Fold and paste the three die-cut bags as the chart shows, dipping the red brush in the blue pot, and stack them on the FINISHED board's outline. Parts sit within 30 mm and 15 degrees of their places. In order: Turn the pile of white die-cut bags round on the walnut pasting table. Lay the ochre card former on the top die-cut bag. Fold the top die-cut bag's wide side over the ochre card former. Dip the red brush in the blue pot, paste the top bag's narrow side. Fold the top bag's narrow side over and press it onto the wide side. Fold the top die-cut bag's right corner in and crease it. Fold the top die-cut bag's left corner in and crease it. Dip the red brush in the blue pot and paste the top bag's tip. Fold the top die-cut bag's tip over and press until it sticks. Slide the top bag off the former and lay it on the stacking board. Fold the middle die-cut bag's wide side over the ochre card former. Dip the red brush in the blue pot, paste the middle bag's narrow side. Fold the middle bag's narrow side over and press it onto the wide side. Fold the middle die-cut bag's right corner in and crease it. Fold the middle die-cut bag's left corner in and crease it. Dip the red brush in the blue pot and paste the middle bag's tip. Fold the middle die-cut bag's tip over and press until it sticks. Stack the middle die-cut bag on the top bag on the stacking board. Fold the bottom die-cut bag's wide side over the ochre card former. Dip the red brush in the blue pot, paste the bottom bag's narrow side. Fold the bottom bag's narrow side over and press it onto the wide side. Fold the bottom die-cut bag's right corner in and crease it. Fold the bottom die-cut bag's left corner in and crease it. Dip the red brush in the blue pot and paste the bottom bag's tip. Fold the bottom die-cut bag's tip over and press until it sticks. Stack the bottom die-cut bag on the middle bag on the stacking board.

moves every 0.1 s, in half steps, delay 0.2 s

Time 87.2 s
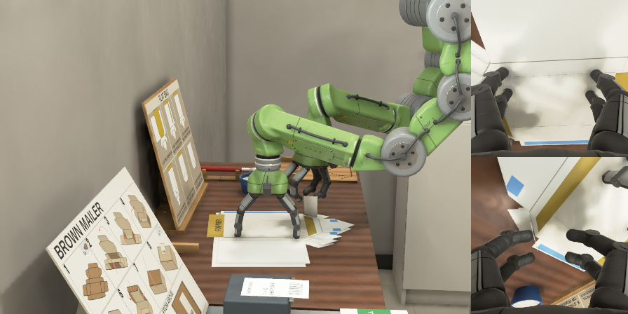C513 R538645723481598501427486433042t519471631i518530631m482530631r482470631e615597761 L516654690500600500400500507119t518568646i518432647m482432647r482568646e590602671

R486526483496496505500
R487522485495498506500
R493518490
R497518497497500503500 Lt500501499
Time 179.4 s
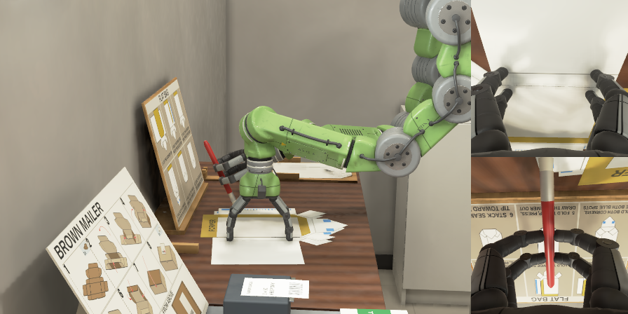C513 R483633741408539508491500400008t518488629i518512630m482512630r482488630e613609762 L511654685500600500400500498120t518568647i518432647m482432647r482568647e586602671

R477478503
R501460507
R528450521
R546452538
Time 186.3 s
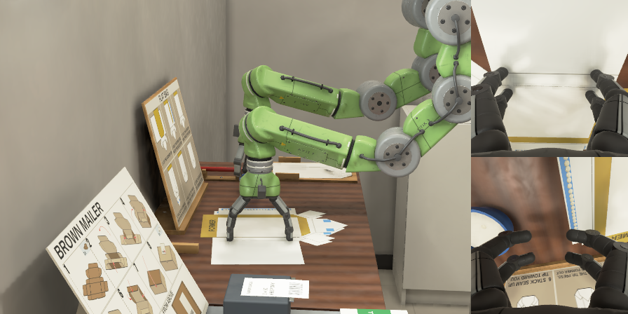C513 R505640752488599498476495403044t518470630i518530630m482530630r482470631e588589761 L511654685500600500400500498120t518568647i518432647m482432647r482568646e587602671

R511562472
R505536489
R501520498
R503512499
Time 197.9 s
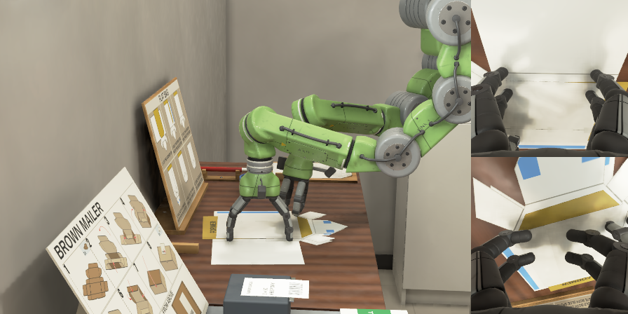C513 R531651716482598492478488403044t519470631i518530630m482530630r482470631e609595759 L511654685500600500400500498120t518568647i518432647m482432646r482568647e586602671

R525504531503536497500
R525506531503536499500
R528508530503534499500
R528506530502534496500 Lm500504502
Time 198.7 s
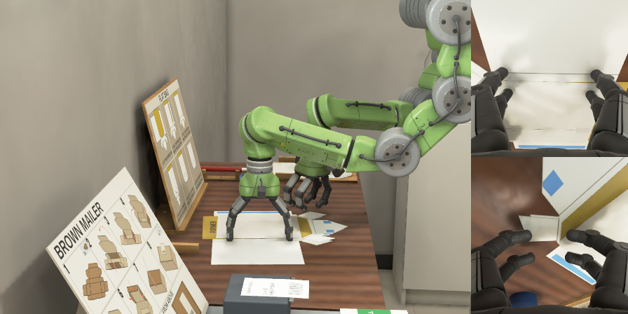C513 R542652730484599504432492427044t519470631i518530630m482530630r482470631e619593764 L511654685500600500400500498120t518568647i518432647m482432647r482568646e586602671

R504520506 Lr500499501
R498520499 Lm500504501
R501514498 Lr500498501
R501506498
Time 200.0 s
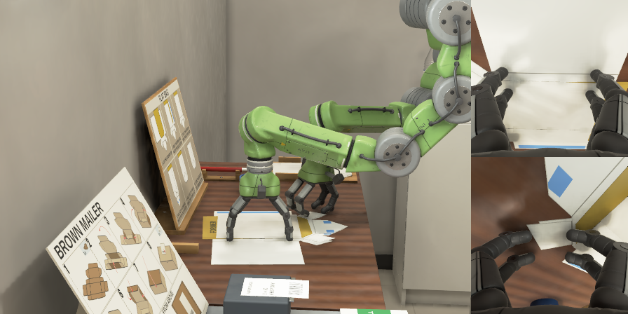C513 R544657732486599506421493439044t518470630i518530630m482530630r482470631e620593765 L511654685500600500400500498120t518568647i518432647m482432647r482568647e586602671

R501484498489500515500 Lm500504501
R497486497
R496488494t501502499
R493484490 Lm500503501
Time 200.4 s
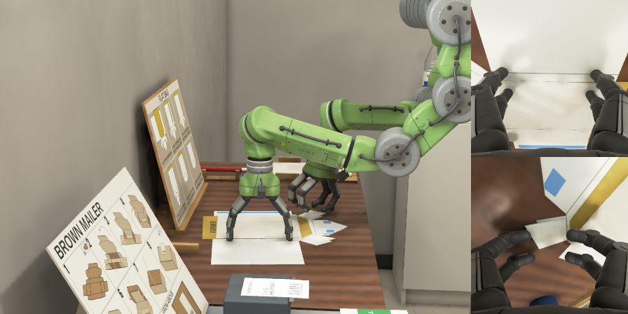C513 R544654732474596497423477440045t518469632i518530630m482530630r482470631e628594769 L511654685500600500400500498120t518568647i518432647m482432647r482568647e586602671

R491478487501502498500t500504499
R489476486503502497500 Lr500497501
R487476485503500497500t500505499
R482478481504500495500
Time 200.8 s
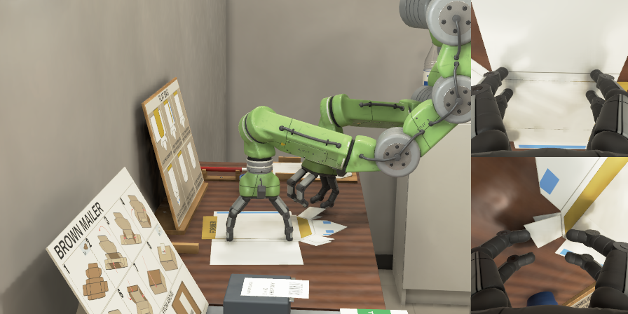C513 R543651730474596497423477440046t519468631i518530630m482530630r482470631e627593768 L511654685500600500400500498120t518568647i518432647m482433647r482569647e586602671

R481484478505500494500t500505499 Lm500502501r500496501
R476486476505498494500
R474492475502494495500
R474498475503492497500t500501501
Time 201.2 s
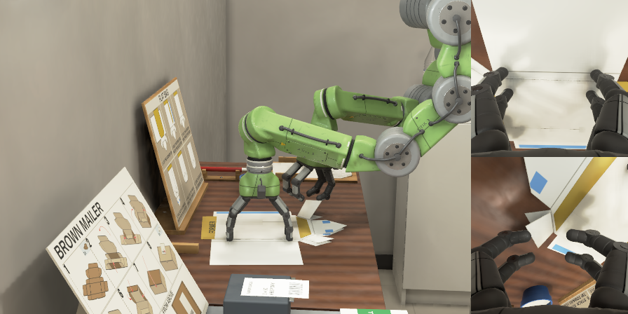C513 R540646728477597500423482439044t519470630i518530630m482530630r482470631e621592765 L511654685500600500400500498120t518568647i518432647m482433647r482569647e586602671

R478498475503490499500t500498501
R478506475501490498500t500497501
R479516473500492500500
R482524477499492502500
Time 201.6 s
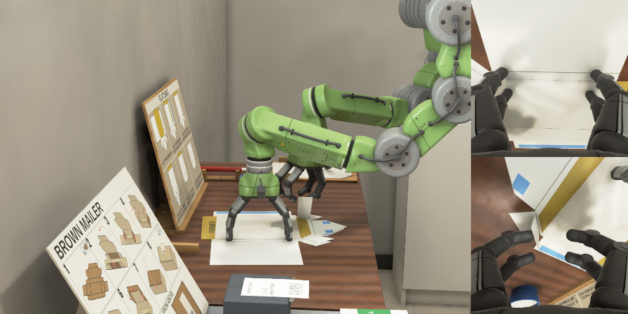C513 R534645722480598501426486434041t518472630i518530630m482530630r482470631e613591761 L511654685500600500400500498120t518568647i518432647m482432647r482568647e586602671

R487528481497492503500
R488524483495494506500
R489522486495498506500
R493520492496500505500
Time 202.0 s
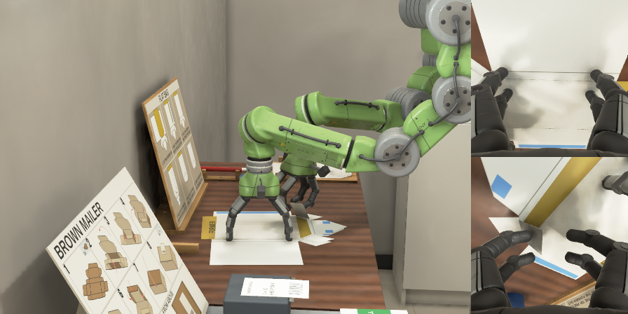C513 R530650717480598499430485430043t518470631i518530630m482530630r482470631e609592758 L511654685500600500400500498120t518568647i518432647m482432647r482568647e586602671

R497518497 Lm500502500
R500510500
hold
R502500501
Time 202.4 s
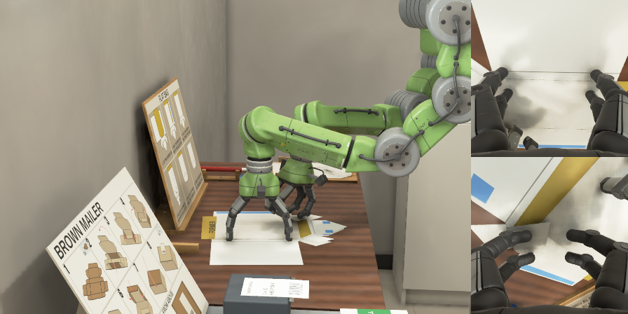C513 R528654715477597497431481430043t518470631i518530630m482530630r482470631e608594758 L511654685500600500400500498120t518568647i518432647m482432647r482568647e586602671

L504506500m500502501
Lr500496501
hold
R503498503
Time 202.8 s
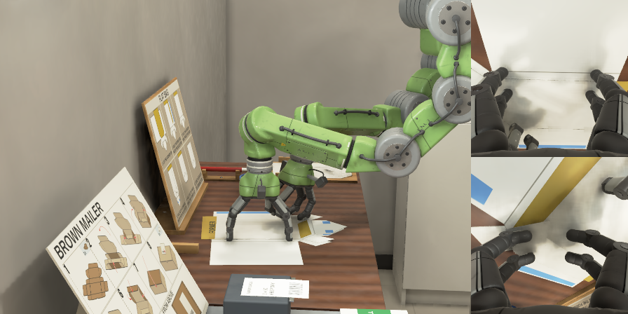C513 R528655715477597496431481430043t518470631i518530630m482530630r482470631e608594758 L511654685500600500400500498120t518568647i518432647m482432646r482568646e586602671

R505498522502500501500 L504510500m500502501
R509502539 L504514500
R508512530501500503500
R503520512
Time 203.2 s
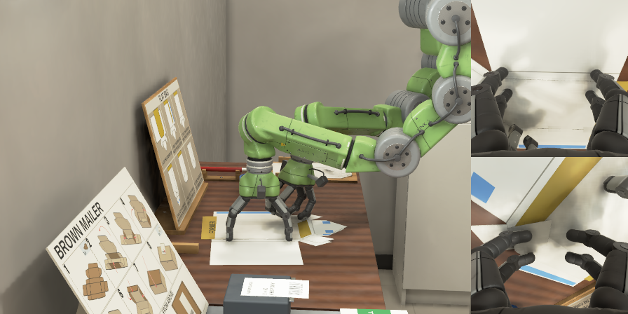C513 R529655717477597497431481430043t518470631i518530630m482530630r482470631e609594758 L511654685500600500400500498120t518568647i518432647m482432646r482568646e586602671

R501518503
Rt500497503
Rt500496504
Rt500495505 Lm500503502
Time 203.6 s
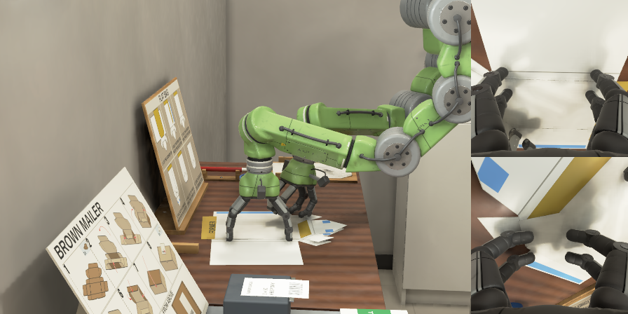C513 R530656721476597497431481430041t518473627i518530630m482530630r482470631e612595760 L511654685500600501400500498120t518568647i518432647m482432646r482568646e586602671

hold
Rt500494506
Rt500494506
R501512503t500493506 L505512498
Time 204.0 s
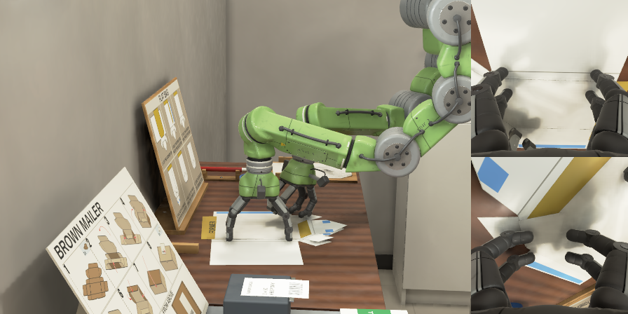C513 R530656720476597497431481430041t518472628i518530630m482530630r482470631e611595760 L511654685500600501400500498120t518568647i518432647m482432647r482568646e586602671

R501502503t500493506 L505504498
R501490503t500493506 L504494500
R502490501t500493505 L504492500
L503494499499500502500m500500499r500499501
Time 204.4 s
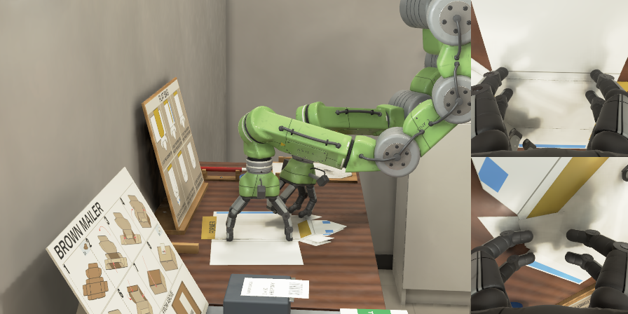C513 R529655720476597497431481430043t519471630i518530630m482530630r482470631e611595760 L511654684500600501400501498120t518568647i518432647m482432647r482568646e586602671

Rt500498501 Lm500498499r500502500
Rt499500500 Lr500503499
R502498501t499496501i500504503m500504503r500495503 L502498501t500497500i500503500m500501499r500499499
R502488501t500491506i500510511m500510511r500490510 L502488501t500492500i500508500m500507500r500493500
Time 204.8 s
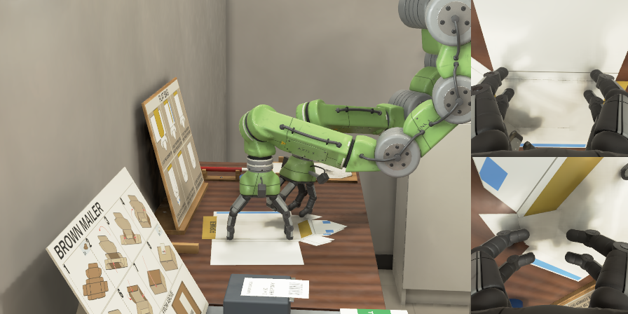C513 R529654721476597497431481430048t519466634i518530630m482530630r482470631e612594760 L512653684500600500400500498120t518568647i518432647m482434647r482566647e587602671

R500478500500498500500t500483512i500515516m500514516r500485515 L502478501500498500500t500488500i500512500m500511500r500489500
R498480504501484498500i500512511m500512511r500488511 L509480495500484500500i500512500m500511500r500489500
R499488508502470496500t500488505i500516506m500516506r500484506e496506500 L516490490501470498500t500494500i500512500m500511500r500489500e505498498
R496492509502464496500t501489501i500517502m500517502r500483502 L519496487503464499500t500496500i500512500m500511500r500489500
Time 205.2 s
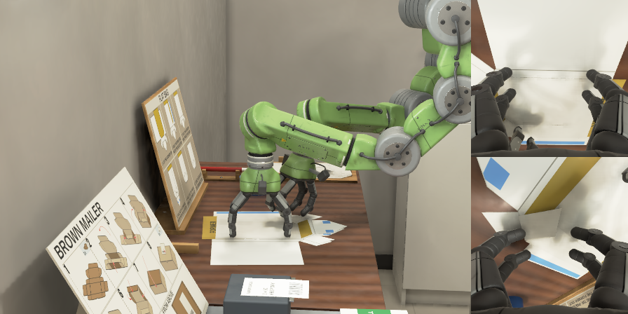C513 R529652721476597497432481429068t518456641i518540641m482540641r482460641e612594760 L512650684500600500400500498104t518560647i518440647m482439647r482560647e586601671

R496492509502462496500t501484500i500519501m500519501r500481501 L519496487503464499500t500495500i500512497m500511498r500489498
R496492509502462496500m500513500r500487500 L519498487503462499500t500494499i500512491m500511493r500489493
R496492509502462496500t500492499i500507499m500507499 L517498488502462501500t500492499i500513485m500512487r500488487
R496494509502462496500 L519498487502462501500t500491496i500511487m500512486r500488486
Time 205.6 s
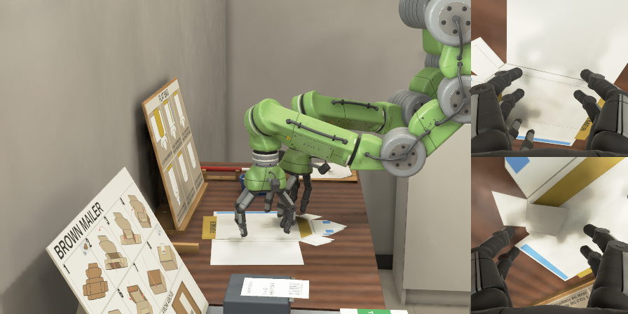C513 R529649722480598493451483415106t519439647i518561647m482561647r482439647e611594760 L515649682500600502403501474082t518552647i518455646m482453647r482546646e590602669

R496492509502464496500t499500500 L519496487503464499500t500491493i500503493m500504493r500496493
R496492509502464496500 L518496489503464499500t500491490i500502498m500504496r500496496
R494492508503464499500t500501501 L518498490502464501500t500489487
R494494508503462499500 L518498490502464501500t500488496i500510497m500508497r500492497
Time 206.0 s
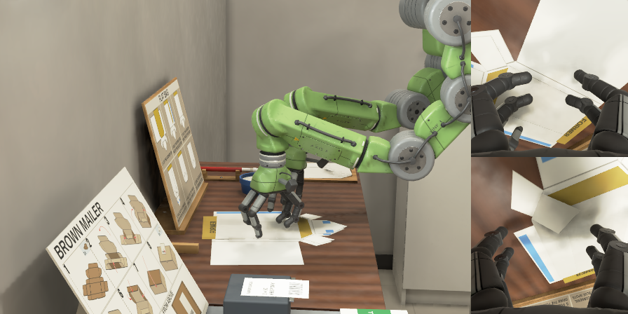C513 R528648724485598489476485404120t518431646i518568647m482568647r482432647e608594760 L519648679499600503415501448056t518541643i518469631m482468632r482532632e594603668

R492496507503462497500 L519500493502462501500t500503502i500501499m500500499r500500499
R489498504503464497500 L520500494502462501500t500502499i500499500m500499500r500501500
R487502501503464497500 L520500494502464501500t500500495
R487504501503462497500 L520500494502464501500t500494497i500507497m500508497r500492497
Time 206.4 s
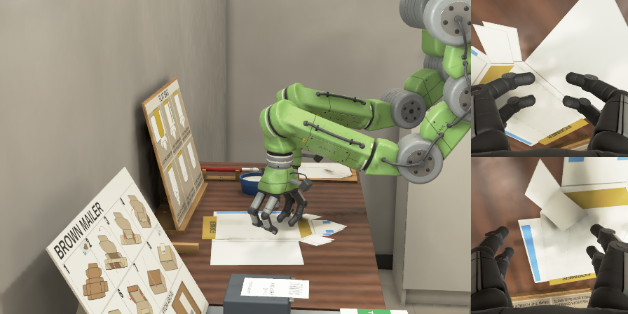C513 R526647726490599487503487401120t518432647i518568647m482568646r482432647e605593759 L522648677498600505432502427040t518530635i518474629m482472630r482527630e598605667

R484502502503462499500 L520500496502462501500t500489498i500518493m500518493r500482493
R485500500504464500500 L520498496502462501500t500502500i500499501m500499501r500501501
R487502501504464500500 L520500494502464501500t500503499i500491503m500492503r500508503
R487502501504464500500 L519502497502464501500
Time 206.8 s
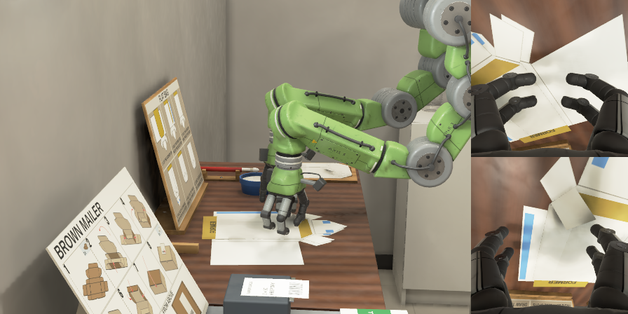C513 R523648726495599487530489405119t518432647i518568647m482568646r482432647e599593758 L526648676495600505455503411032t518527632i518479627m482478628r482522627e603606667

R487502501504464500500 L521504503502464501500
R485500500503462499500 L522504505502464501500
R487502501503462499500 L523504504501464503500
R485502500504462502500 L521504503501462503500
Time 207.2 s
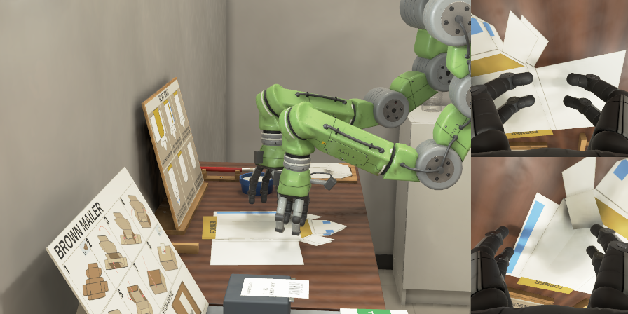C513 R519648726499599490555492417119t518432647i518568647m482568646r482432647e593592756 L530649675493600505481504402043t518530631i518470630m482471630r482529630e608608666

R487502501504464502500 L522504505501462503500
R487500501504464502500 L522504505501464503500
R487502501504462502500 L522504505501464503500
R487502501504462502500 L520504505501462503500
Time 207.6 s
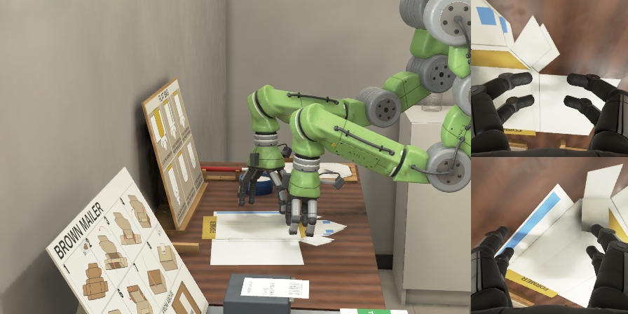C513 R516649726502600492576494435119t518432647i518568647m482568646r482432647e588592754 L534650676490599504508504400044t518530631i518470630m482471630r482529630e614609666

R487502501504464502500 L522504505501462503500
R485502500503464503500 L523504508501464503500
R485502500503464503500 L521504507499464502500
R487502501503462503500 L521506507499464502500
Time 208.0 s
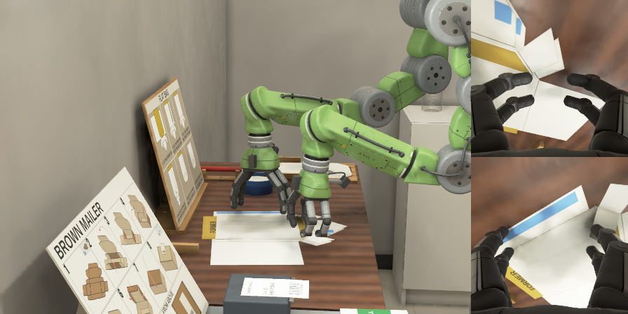C513 R513650726503600496591496458119t518432647i518568647m482568646r482432647e584591753 L538651677488599501535505407044t518530631i518470630m482471630r482529630e619609665

R487502501503462503500 L521506507501462503500
R487500501503464503500 L521504507501462503500
R488502501503466503500 L522504505499462502500
R493510501503478503500 L523504508499464502500
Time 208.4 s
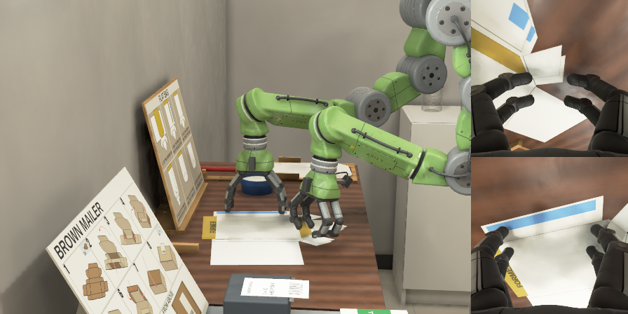C513 R509650726502600498599498485119t518432647i518568647m482568646r482432647e581591752 L542652678486599497559506419044t518530631i518470630m482471630r482529630e624610663

R497518501 L521506507499466502500
R502518501 L513514506499478502500
R502512501 L505520504
L501518503
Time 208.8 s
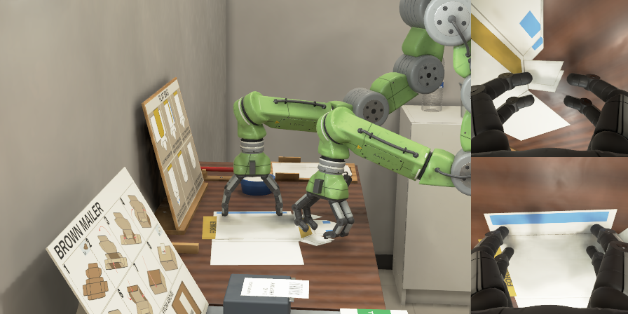C513 R507652726500600500600500502119t518432647i518568647m482568646r482432647e580592751 L546653679486599494576507436044t518530631i518470630m482471630r482529630e627609661

R504506502 L499512502
hold
L500502500
Rm500500501
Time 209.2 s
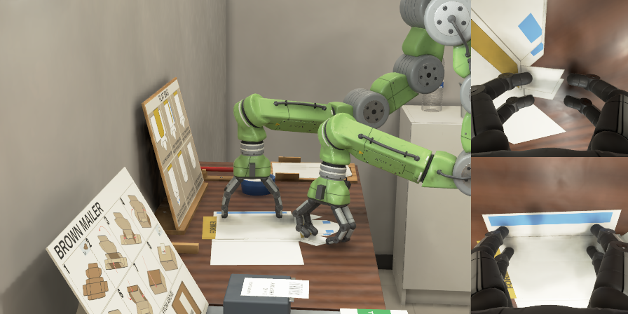C513 R507654726500600500600500501119t518432647i518568647m482568646r482432647e580592751 L547657680486599492580507441044t518530630i518470630m482470630r482529630e627610661

Rr500499499
Lt500501501
R504508502 L498500504500500500500
Rm500499500 L495500506
L494500508
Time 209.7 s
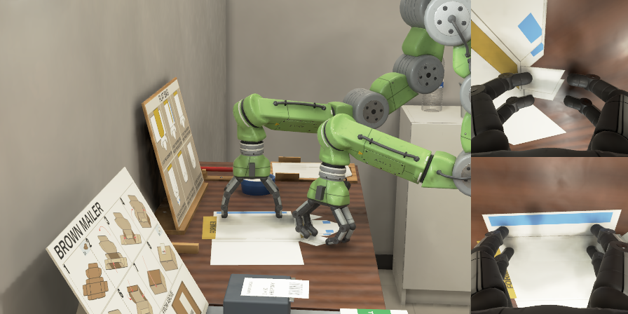C513 R507654726500600500600500501119t518432647i518568647m482569647r482432646e580592751 L547657680486599493580507441044t518530630i518470630m482470630r482529630e627610661

Rr500499500 L496500509501500503500
L499494506508500512500t501500501
Rm500498501 L501488503515500520500
L502484501515500520500t500499501
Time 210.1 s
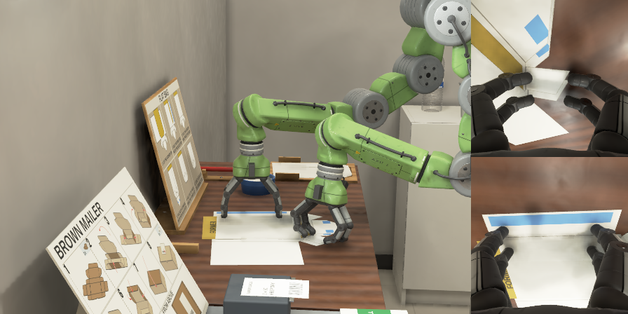C513 R507654726500600500600500501119t518432647i518568647m482569646r482432646e580592751 L545657681486599493580507441045t518531630i518470630m482470630r482529630e626610661

L502484501510498516500t500499500
Rr500499501 L498486504
Rm500498501 L498486505t500498499
Rm500498501 L494482508
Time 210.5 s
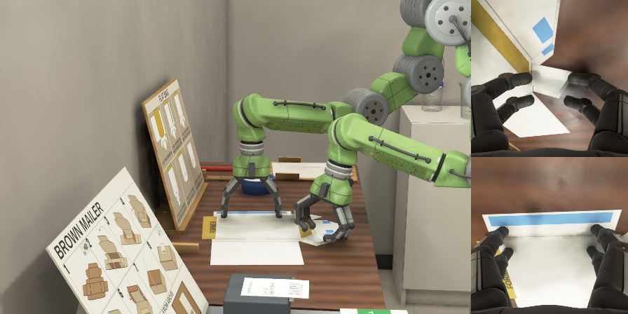C513 R507654726500600500600500501119t518432647i518568647m482569646r482432646e580592751 L545654682474596502579523443045t519531632i518470630m482470630r482529630e634609659

L491478511499500497500
L487476514497500497500
L484476517497500497500t499495498
Rr500501500 L482478520496500494500
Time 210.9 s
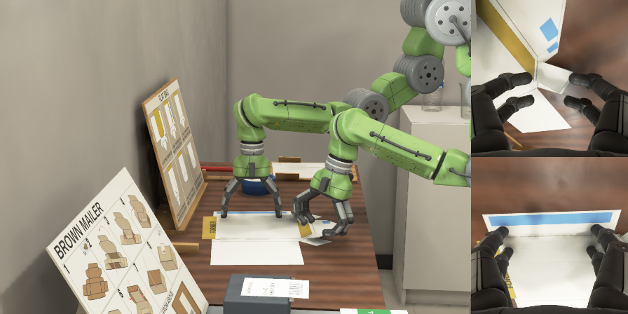C513 R507654726500600500600500502119t518432647i518568647m482568647r482431647e580592751 L544650683473596502579523443047t519533631i518470630m482470630r482529630e632609660

L480482520494500493500t500494499
Rr500502500 L475486522496504494500t500495500
L471490524497506497500t500496501
Rr500502500 L473494525497508497500t500501501
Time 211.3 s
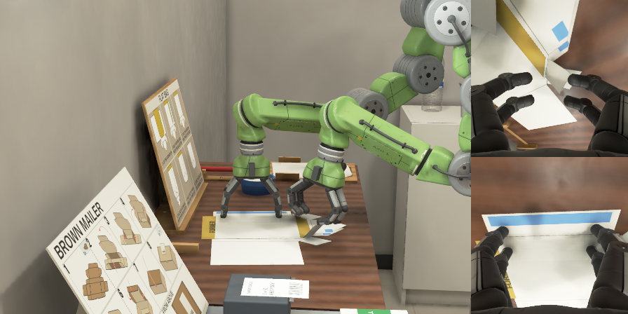C513 R507654726500600500600500502119t518432647i518568647m482568647r482430647e580592751 L542646686477597500579519442045t518531629i518470630m482470630r482529630e624610662

Rr500502500 L479498523497510497500t500503501
L478506525498510499500
Rm500497500 L477516527500508500500
Rr500503501 L480524524501508503500
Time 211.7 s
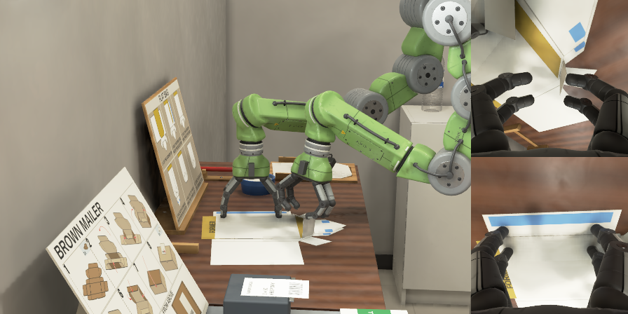C513 R507654726500600500600500502119t518432647i518568647m482569647r482431646e580592751 L536645691480598498576514437042t518528630i518470630m482470630r482529630e615610665

L485528519503508503500
Rm500497501 L488524517505506504500
L489522515506502505500
Rm500496502 L491520509
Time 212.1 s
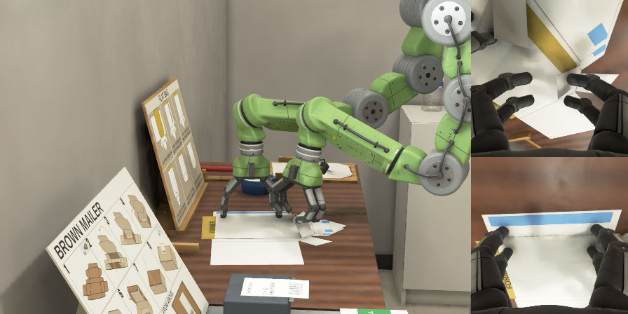C513 R507654726500600500600500501119t518432647i518568647m482569646r482431646e580592751 L531649696479598500572515432044t518529631i518470630m482470630r482529630e611611666

Rr500504502 L496518505503500503500
L502512501
Rr500504502
hold
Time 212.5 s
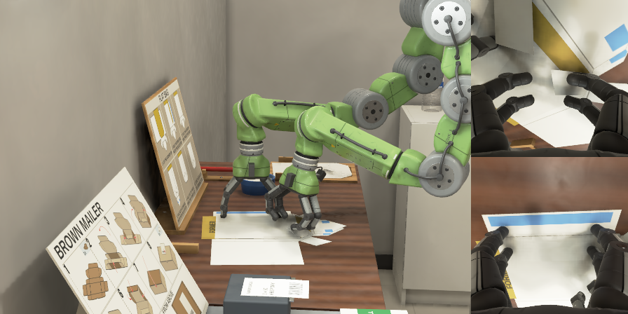C513 R507654726500600500600500501119t518432647i518568647m482569646r482431646e580592751 L529654698477597503571519432044t518529631i518470630m482470630r482529630e612612666

Rr500505501 L500498500
L500498496
R504510500 L503500473497500501500
R506514501m500495501 L509502451497500503500
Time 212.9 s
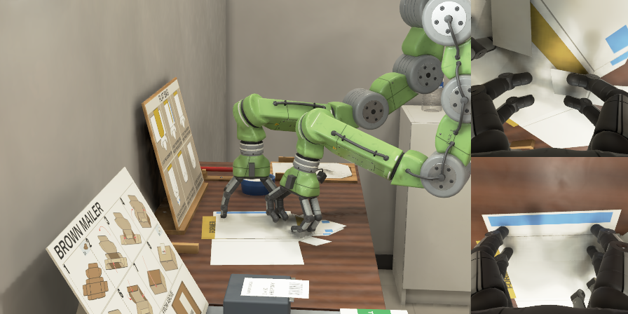C513 R507654726500600500600500501119t518432647i518568647m482569646r482431647e580592751 L529655698477597503571519432044t518529631i518470630m482470630r482529630e612612666

Rm500494502 L507510461
L503518484
L499518497t500502501
hold
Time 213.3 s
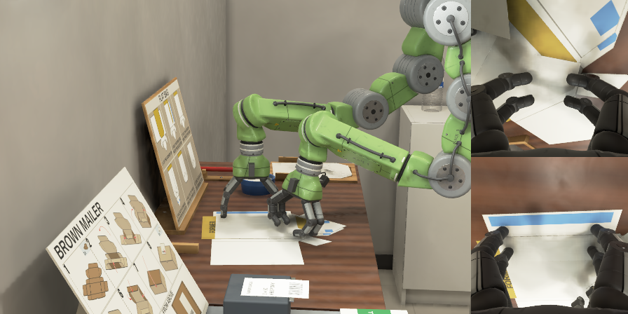C513 R507654726500600500600500501119t518432647i518568647m482569646r482431646e580592751 L530655691475597502571520432043t518528630i518470630m482470630r482529630e616612665

Rr500505502 Lt500504504
Lt500505505
Lt500505506
Rm500494502
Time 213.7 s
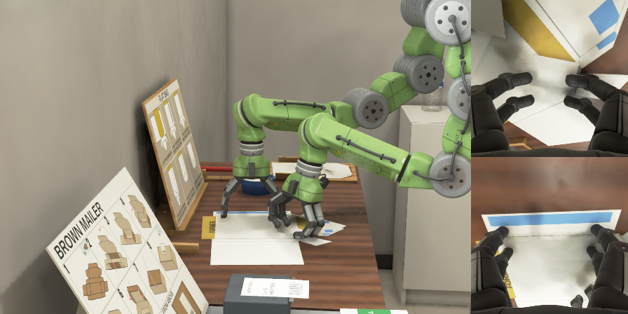C513 R507654726500600500600500501119t518432647i518568647m482568646r482431646e579592751 L530656691476597502571519432042t518527627i518470630m482470630r482529630e615612665

Rr500505501 Lt500506507
R504512500r500506501 L500510500
R504504500 L501500498t500507507
R504494500 L501490498
R504494500 L501490498t500507505
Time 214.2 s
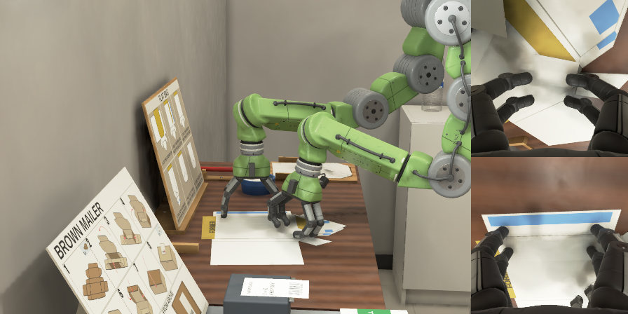C513 R507654726500600500600500501120t518432647i518568647m482568647r482431646e579592751 L530655691476597502571519432043t518528629i518470630m482470630r482529630e615612665

Rm500498500r500502501
R504496502m500502499r500497500 Lt500503501
Rm500504499r500496499 Lt500501499
Rm500504499
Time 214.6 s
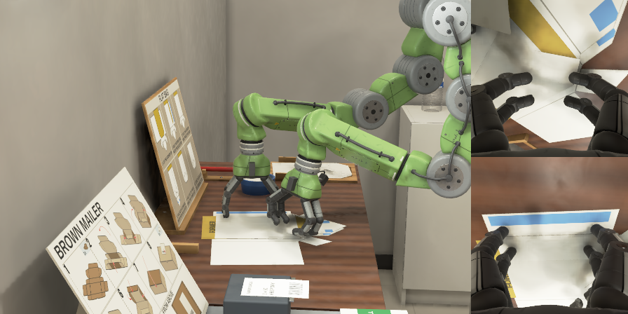C513 R507653726500600500600500501119t518432647i518568647m482564648r482437648e580592751 L529654691476597502571519432047t518533635i518470630m482470630r482529630e615612665

Rr500498499 Lt500499498
R500492500t500506499i500494500m500495499r500504499 L500492500t500497497
R503482499t500511500i500489500m500489500r500511500 L502480501t500497497
R501466507t500511500i500488500m500489500r500512500 L494468484499500497500t500497498
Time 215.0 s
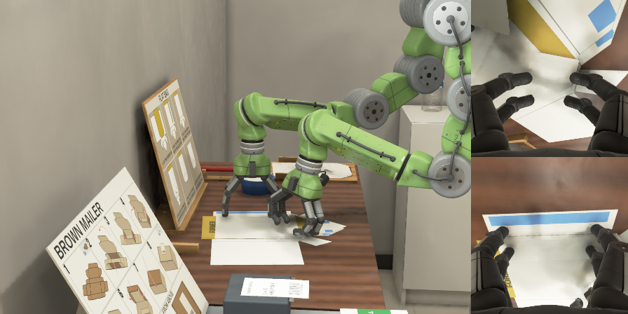C513 R507653726500600500600500501119t518433647i518568647m482567647r482433647e580592751 L530654691476597502571519432048t518534633i518470630m482470630r482529630e616611665

R499450522t500508500i500488500m500488500r500512500 L480462452500500491500
R495444535498506499500i500488500m500489500r500512500 L475464425501500487500
R495452544498516499500t500504500i500488499m500488499r500512498 L478476413501500487500
R498466552500526500500t500505500i500488494m500488494r500512493 L486486408501502487500
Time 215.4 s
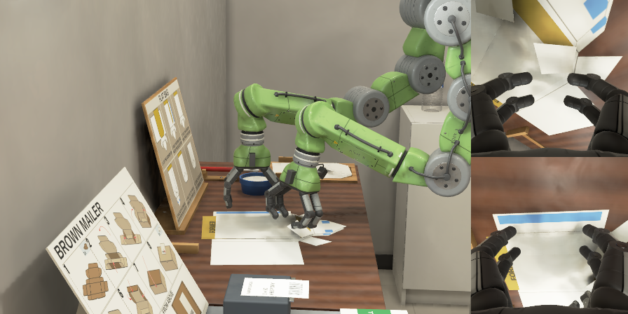C513 R507646728500600500600500501094t518445647i518555647m482555647r482445646e580590752 L528648686478598502571517432044t518530630i518470630m482470630r482529630e612611666

R501476560501534498500t500508500i500488488m500488489r500513488 L493494405501502487500
R503484567501538498500t500509498i500488486m500488486r500512487 L493496403501500487500
R503492571500538500500t500509494i500489490m500490490r500511491 L493498405499500487500
R503498576500538500500t500509490i500495495m500492494r500503495 L496498426499502488500
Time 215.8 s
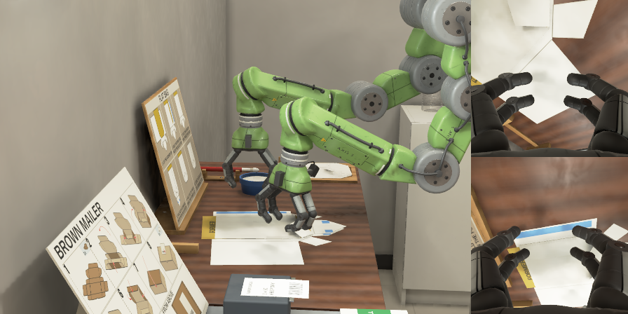C513 R506638739500600500599500484071t518451647i518538641m482538641r482462640e581588756 L524645667488599504572512431044t518530630i518470630m482470630r482529630e605609666

R503498576502538501500t500510487i500498498m500498498r500502498e504504526 L499498464
R506498575503538499500t500511490i500497500m500497500r500503500e503504523 L501500492
R505496577500538500500t500509494m500498500e500500524 L504500502
R501496575500538500500t500502502i500496499m500495499r500504499e497496525
